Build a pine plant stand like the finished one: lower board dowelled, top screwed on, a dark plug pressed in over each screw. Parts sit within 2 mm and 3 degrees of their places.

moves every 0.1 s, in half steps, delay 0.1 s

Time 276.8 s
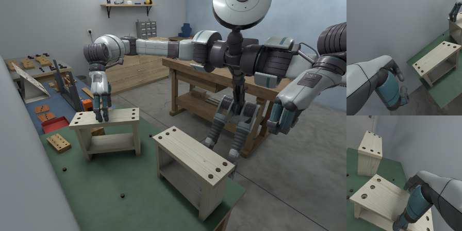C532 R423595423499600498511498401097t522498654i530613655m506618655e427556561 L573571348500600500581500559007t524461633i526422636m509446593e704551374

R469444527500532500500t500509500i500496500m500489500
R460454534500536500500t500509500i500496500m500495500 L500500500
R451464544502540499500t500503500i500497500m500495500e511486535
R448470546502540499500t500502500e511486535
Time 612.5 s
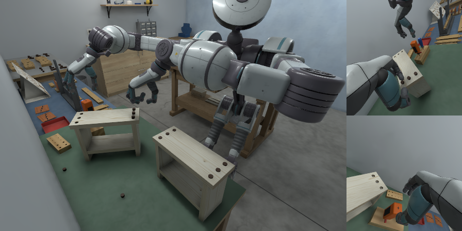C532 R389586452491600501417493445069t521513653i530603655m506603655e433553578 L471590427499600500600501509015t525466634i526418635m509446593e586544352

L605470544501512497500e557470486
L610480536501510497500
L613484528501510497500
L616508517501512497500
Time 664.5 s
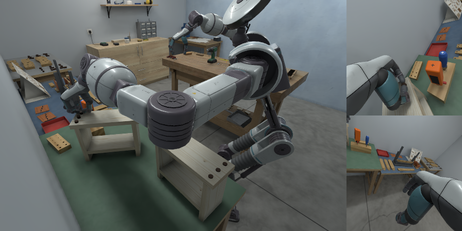C532 R508575603499600499400500506069t521513653i530603655m506603655e633553651 L392606425500600501599500516003t525460634i527429635m509445581e498558344

hold
Lt500498499i500502499
Lt500500499i500501500
Lt500501500i500499500
Lt500501500
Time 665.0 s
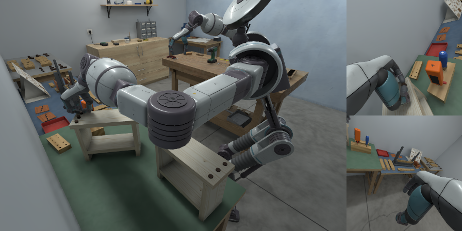C532 R508575603499600499400500506069t521513653i530603655m506603655e633553651 L392606425500600501599500516004t525461633i527429635m509445581e498558344

Lt500501500i500498500
Lt500501500i500498500
Lt500505500i499495500m500500501
Lt500508500i499491500m500501506
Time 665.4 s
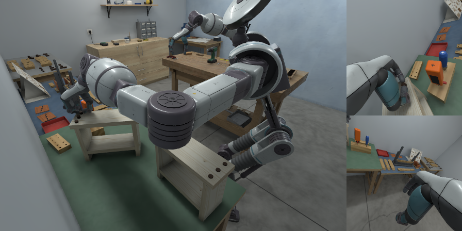C532 R508575603499600499400500506069t521513653i530603655m506603655e633553651 L392606425500600501599500516007t525463633i527426635m509445581e498558344

Lt500505500i499492500m500500507
Lt499501500m500500508
Lt499498500m500500506
hold
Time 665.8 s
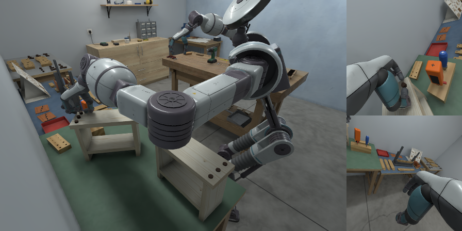C532 R508575603499600499400500506069t521513653i530603655m506603655e633553651 L392606425500600501599500516015t524467633i526418635m509446590e498558344

Lm500500502
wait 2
L500496500m500500501
L500490500
L500478500
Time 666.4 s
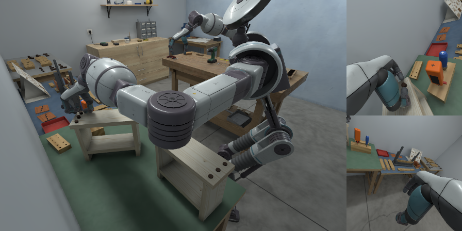C532 R508575603499600499400500506069t521513653i530603655m506603655e633553651 L392605425500600501599500516014t524466633i526418635m509446593e498558344

L500468500
L500454500
L500446500e496482505
L500448500e496482505
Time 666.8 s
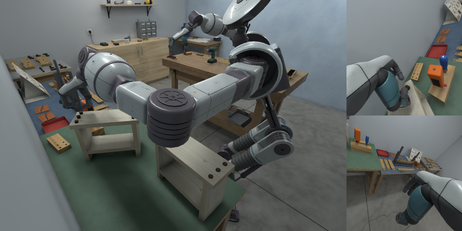C532 R508575603499600499400500506069t521513653i530603655m506603655e633553651 L392595425500600501599500516014t524466633i526418635m509446593e498556344

L500456500e498482504
L500476500
hold
hold
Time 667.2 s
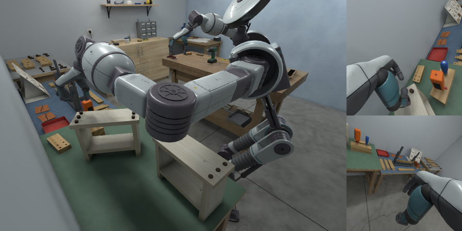C532 R508575603500600499400500506069t521513653i530603655m506603655e633552651 L392591425500600501599500516014t524466633i526418635m509446593e498554345

hold
Li500499501
Lt516492503i499490504m499499507
Lt544472499i500460511m498486538
Lt557450485i503431501m496434561
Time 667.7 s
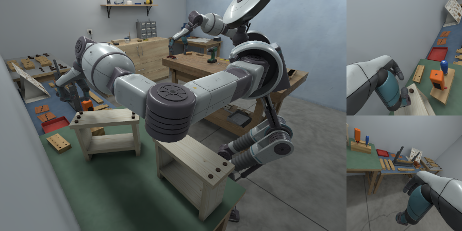C532 R508575603499600499400500506069t521513653i530603655m506603655e633552651 L392591425500600501599500516014t535462636i525410639m508446599e498554345

Lt542435468i508424480m498381532
Lt508435459i511450474m500385489
Lt486453468i509478483m501434470
Lt490479483i505495495m501487490
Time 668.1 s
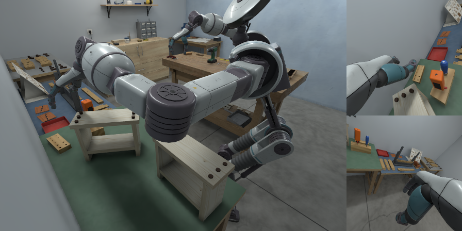C532 R508575603499600499400500506069t521513653i530603655m506603655e633552651 L392591425500600501599500516038t582379594i536325622m506316632e498554345

Lt492497500i498509509m500511508
Lt496518513i489545531m499554525
Lt487535518i488584535m500606502
Lt474549511i493593520m502609457
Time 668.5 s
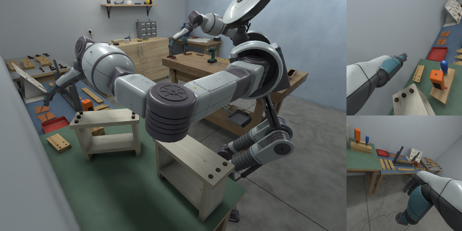C532 R508575603499600499400500506069t521513653i530603655m506603655e633552651 L392591425500600501599500516010t573384602i529354645m505355652e498554345

Lt461553495i500568501m503565441
Lt471535493i502533495m502519463
Lt483520496
Lt488506495i500499500m500501494
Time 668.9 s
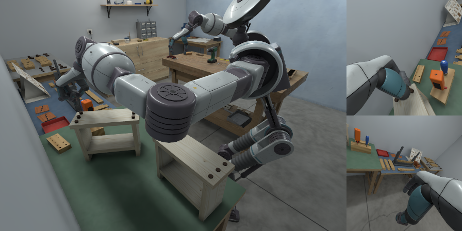C532 R508575603499600499400500506069t521513653i530603655m506603655e633552651 L392591425500600501599500516000t541442606i526440654m508445598e498554345

Lt493501498i500502499
L501498502498504505500t497499496i500501500m500500497
L503496501500506512500t499499497
L506492499497510520500t499498497
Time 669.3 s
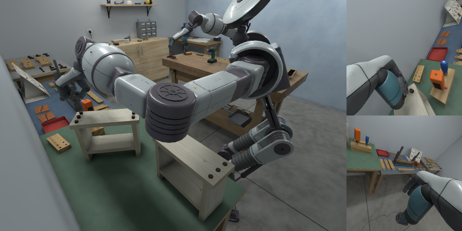C532 R508575603500600499400500506069t521513653i530603655m506603655e633552651 L392590425496600501599504514000t530447602i526440654m508446593e499554344

L510490497497512527500t499498497i500501500
L510488497498516533500
L510488497499516535500
L508488498498516533500
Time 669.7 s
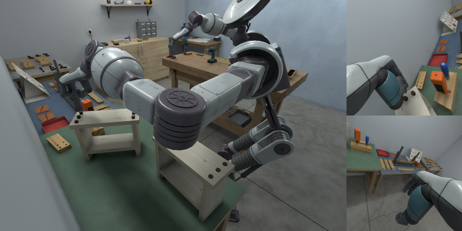C532 R508575603499600499400500506069t521513653i530603655m506603655e633552651 L393588425478598500597522505000t529446600i526441653m508446593e507556337

L508490498497516531500
L506494499499514526500
L506500499500510521500
L504512500500506516500
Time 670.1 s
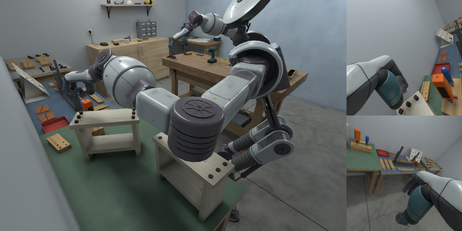C532 R508575603499600499400500506069t521513653i530603655m506603655e633552651 L393586424459591502591541494000t529445600i526441653m508446593e514558332

L502520499499504510500
L500524500500502504500
L498520501
L500512500
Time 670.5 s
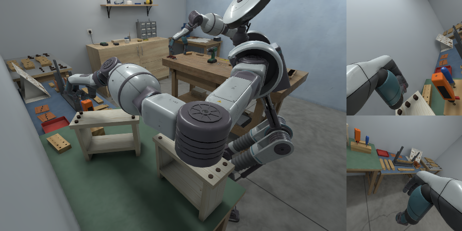C532 R508575603499600499400500506069t521513653i530603655m506603655e633552651 L393590424453588502588547492000t529445600i526441653m508446593e516559331

L500504500
hold
hold
hold
L500516500500502500500
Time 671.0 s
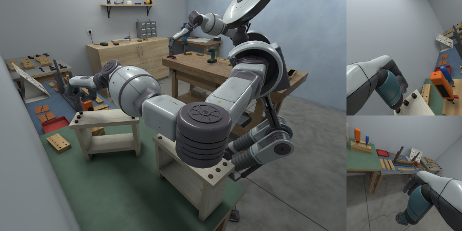C532 R508575603499600499400500506069t521513653i530603655m506603655e633552651 L393591424453588502588547492000t529445600i526441653m508446593e516559331

L500532500
L500542500503502501500
L500538500
L500532500
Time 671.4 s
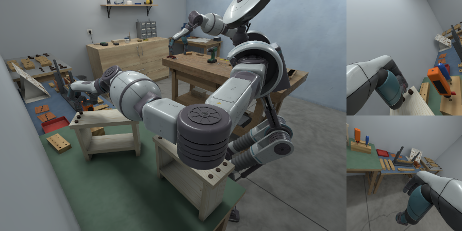C532 R508575603499600499400500506069t521513653i530603655m506603655e633552651 L393598425453588504588547491000t529445600i526441653m508446593e517561330

L500522500
L501516502
L500516500
L500524500
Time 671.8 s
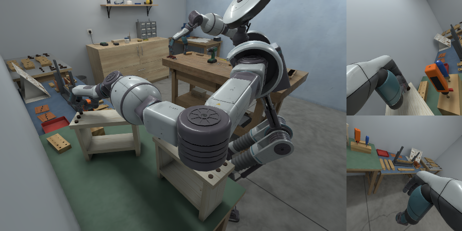C532 R508575603499600499400499506069t521513653i530603655m506603655e633552651 L394601425452588504587548491000t529445600i526440654m508446593e517561330

L497534499
L497542499
L496548500
L495542498
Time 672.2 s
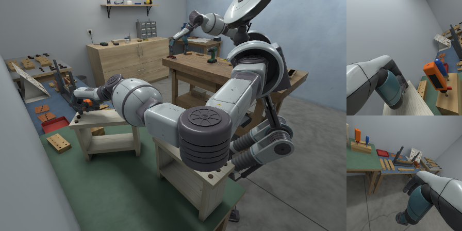C532 R509575603499600499400499506069t521513653i530603655m506603655e633552651 L394603425451587505587549492000t529445600i525437655m508446593e517562330

hold
L492530498i501504499
L490514499
L490488499i501506498
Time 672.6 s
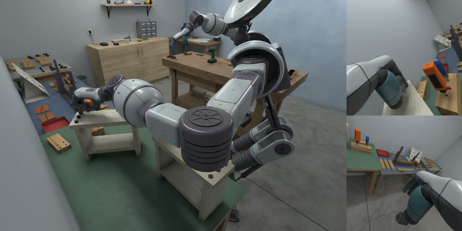C532 R509575603499600499400499506069t521513653i530603655m506603655e633552651 L394603425451587505587549492000t529445600i525437655m508446593e517562330

L493468495i501507498e501486497
L500462479i501506498
L509468463i500501500
L512490456i500499501
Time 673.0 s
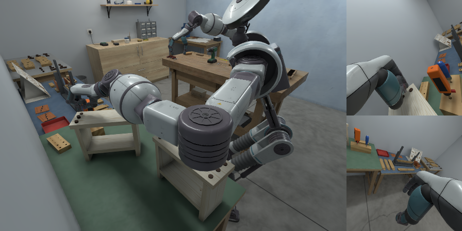C532 R508575603499600499400500506069t521513653i530603655m506603655e633552651 L394597421453588504588547491000t529446600i526441653m508446593e520560329

L508506461i500499500
L502518476
L498522492i499500500
L498520501i500502500
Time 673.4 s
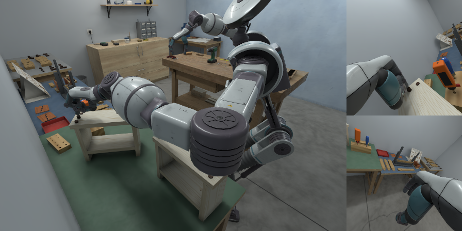C532 R508575603499600499400499506069t521513653i530603655m506603655e633552651 L395599416453588504588547492000t529445600i526440653m508446593e524560326

L501516502i500501500
L502520499
L499528498i500499500
L497536499i500501500
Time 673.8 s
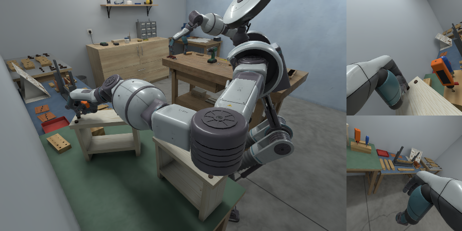C532 R509575603499600499400499506069t521513653i530603655m506603655e633552651 L396602416452588505587548491000t529446600i526439654m508446593e524561326

L496544498
L496548498
L494544497i501504499
L492540498i501504499
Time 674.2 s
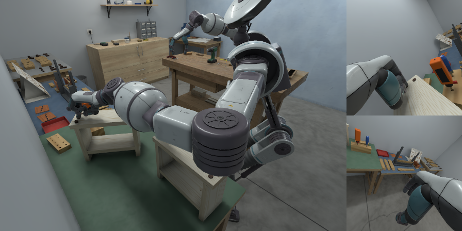C532 R509575603499600499400499506069t521513653i530603655m506603655e633552651 L396603416451587505586550492000t529445600i525435655m508446593e524561326

L489528497i501506498
L489506497i501507498
L491482496i501507498
L498466488i501506498
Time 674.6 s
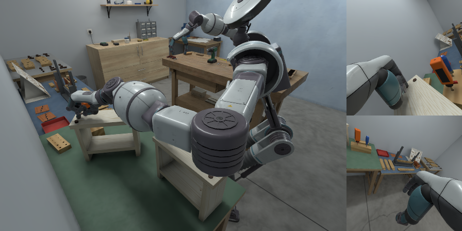C532 R508575603500600499400500506069t521513653i530603655m506603655e633552651 L395602416452588505587548492000t529445600i526440654m508446593e524561326

L505460476i501504499
L511474462i500501500
L509494456i500499500
L504514466
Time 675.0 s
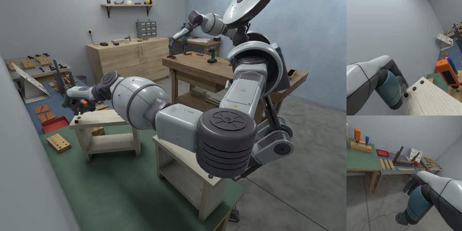C532 R508575603499600499400499506069t521513653i530603655m506603655e633552651 L397597409453588504588547492000t529446600i526441653m508446593e529560324

L500524484
L500524496i500499500
L500518500
L500514500
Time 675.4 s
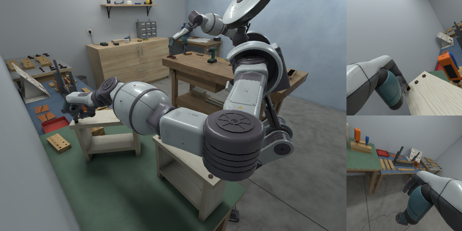C532 R508575603499600499400500506069t521513653i530603655m506603655e633552651 L397601407453588504588547492000t529446600i526441653m508446593e531560323

L500520500i499498501
L500530500
L498538501
L497540499i500502500
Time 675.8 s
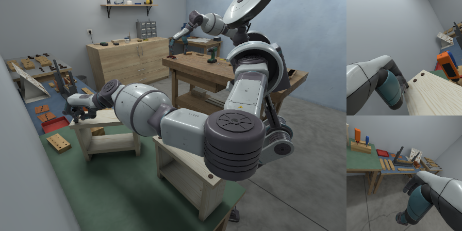C532 R508575603499600499400499506069t521513653i530603655m506603655e633552651 L397603407452587504587548492000t529446600i525438654m508446593e530560323

L497544499
hold
L492538498i501505499
L490518499i501507498
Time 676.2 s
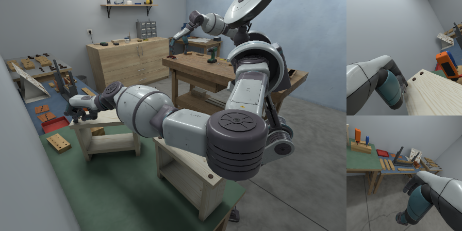C532 R509575603499600499400499506069t521513653i530603655m506603655e633552651 L398603407451587505586550492000t529445600i525433656m508446593e531560323

L490494499
L490470499i501507498
L496448500
L503438501i501504499
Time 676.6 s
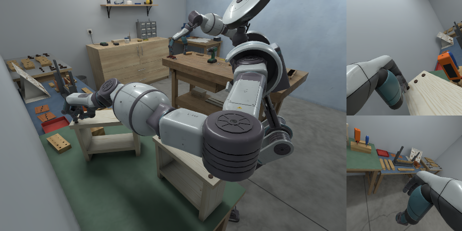C532 R507575603500600499400500506069t521513653i530603655m506603655e633552651 L396598407453588504588547492000t529445600i526440654m508446593e530560323

L505450502i500501500
L502472499
L497492499
hold
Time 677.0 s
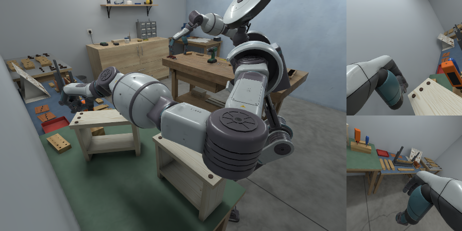C532 R508575603499600499400499506069t521513653i530603655m506603655e633552651 L397591407453588504588547492000t529446600i526440654m508446593e531559323

hold
hold
hold
L503492501500502500500
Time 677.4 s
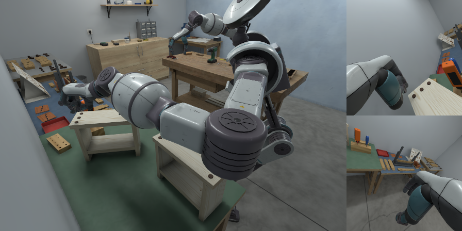C532 R508575603499600499400500506069t521513653i530603655m506603655e633552651 L397591407453588504588547492000t529446600i526440654m508446593e530559323

L505484502500506500500
L517470502500514500500
L533458502500522500500
L552454503500532500500
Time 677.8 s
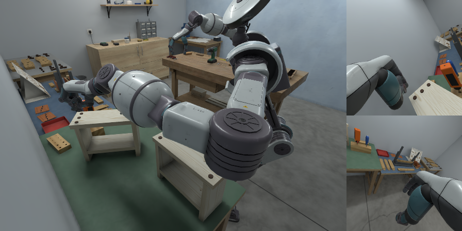C532 R508575603500600499400500506069t521513653i530603655m506603655e633552651 L400586408453588508587547484000t529446600i526440654m508446593e534558321

Re501500502 L567460505500538500500e561502477
L577468509500540500500
L581474509502540499500
L584482510501542497500
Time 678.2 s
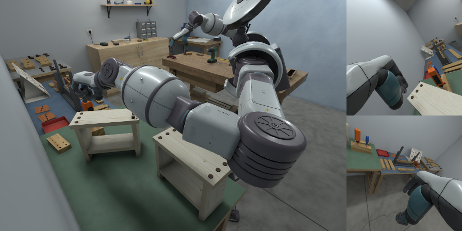C532 R508575603499600499400500506069t521513653i530603655m506603655e633552651 L417578410458588521578547459000t529446600i526440654m508446593e548558317

L584488510501542497500e558502485
L585496512502542499500e554506490
L585500512502542499500e550512490
L583508513501540497500e542518492
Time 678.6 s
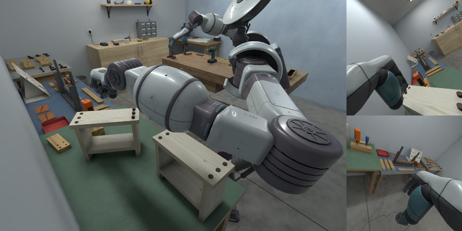C532 R508575603500600499400500506069t521513653i530603655m506603655e633552651 L433577412464588530565547440000t529446600i526440654m508446593e560559314

Re497500502 L581508514501540497500
L576522512501540497500
L565526509501536497500
L550530506501532497500
